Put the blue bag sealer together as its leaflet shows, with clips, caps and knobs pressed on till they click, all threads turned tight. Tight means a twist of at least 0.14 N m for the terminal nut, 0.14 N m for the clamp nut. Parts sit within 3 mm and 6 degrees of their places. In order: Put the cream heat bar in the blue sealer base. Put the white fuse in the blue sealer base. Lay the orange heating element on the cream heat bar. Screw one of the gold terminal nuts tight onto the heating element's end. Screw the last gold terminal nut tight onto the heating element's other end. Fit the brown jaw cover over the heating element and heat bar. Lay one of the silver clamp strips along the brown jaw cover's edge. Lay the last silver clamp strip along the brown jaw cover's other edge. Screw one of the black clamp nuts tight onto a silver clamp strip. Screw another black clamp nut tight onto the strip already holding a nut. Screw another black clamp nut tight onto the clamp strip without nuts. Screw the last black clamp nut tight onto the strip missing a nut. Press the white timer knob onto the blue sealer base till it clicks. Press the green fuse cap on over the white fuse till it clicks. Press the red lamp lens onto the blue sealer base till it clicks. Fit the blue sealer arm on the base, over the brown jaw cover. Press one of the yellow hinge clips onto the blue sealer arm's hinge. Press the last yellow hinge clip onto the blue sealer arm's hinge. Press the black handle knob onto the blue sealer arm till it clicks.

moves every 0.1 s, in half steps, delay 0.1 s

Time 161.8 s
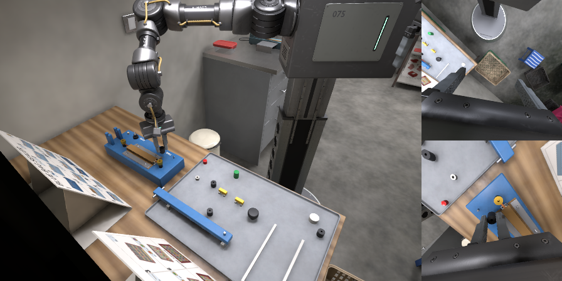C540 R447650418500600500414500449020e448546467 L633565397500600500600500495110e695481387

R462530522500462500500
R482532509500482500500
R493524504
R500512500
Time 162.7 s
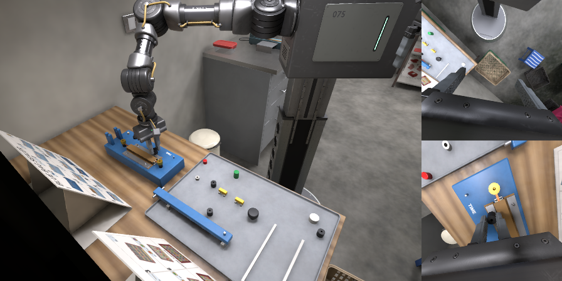C540 R440656422500600500428500431020e448547468 L633565397500600500600500495110e695481387

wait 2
R501502502
R500504500
R500508500
R500508500
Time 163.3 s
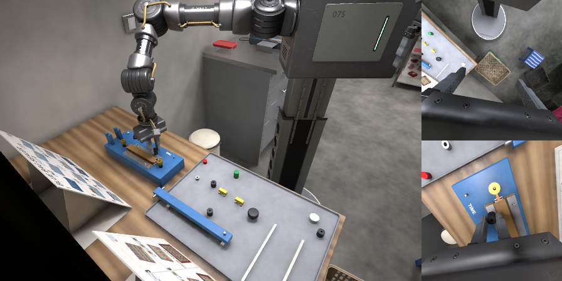C540 R440657422500600500428500431020e448547468 L633565397500600500600500495110e695481387

R500510500
R500508500
R500508500
R500506500
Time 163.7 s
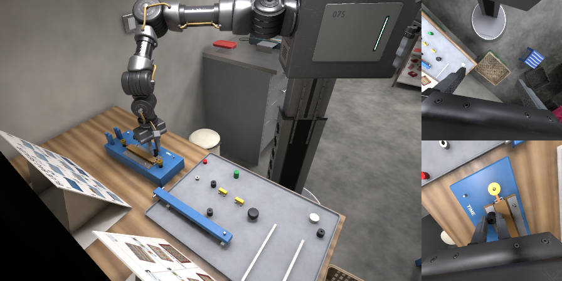C540 R440658422500600500428500431020e448547467 L633565397500600500600500495110e695481387

hold
R500500500
hold
hold
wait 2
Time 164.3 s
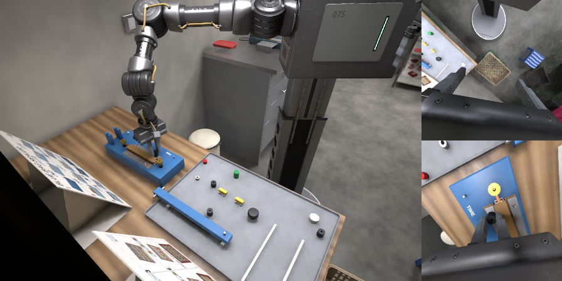C540 R440659422500600500428500431020e448547466 L633565397500600500600500495110e695481387

hold
R500500500500548500500
R500500500500596500500
R500500500500630500500
R500500500500634500500
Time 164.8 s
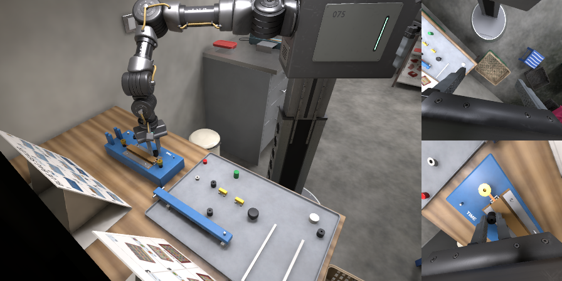C540 R440659422500600500407500462020e448547466 L633565397500600500600500495110e695481387

R499500503500636500500
R499500503500636500500
R499500503500634500500e501506502
R499500503500636500500
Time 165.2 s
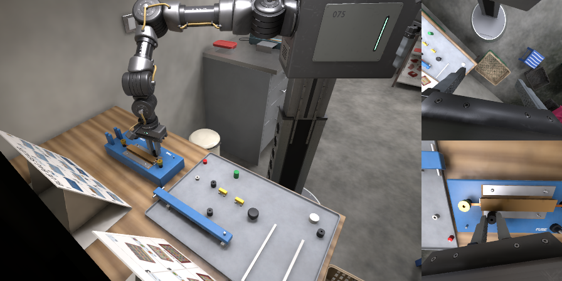C540 R440659422500600500412500547020e448547466 L633565397500600500600500495110e695481387

R499500503499634498500
R499500503499636498500
R499500503499636498500
R499500503499636498500
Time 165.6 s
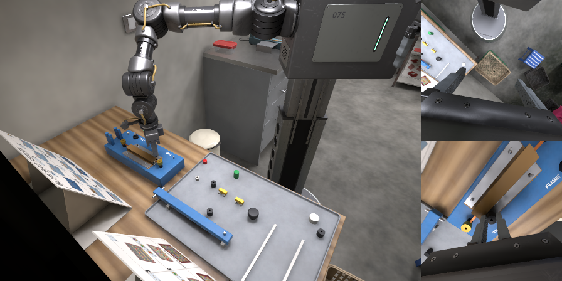C540 R440659422500600500479500598020e448548467 L633565397500600500600500495110e695481387

R499500503499636498500e501506506 Le500498500
R499500503500636500500
R501500502500638500500
R502500504500634500500
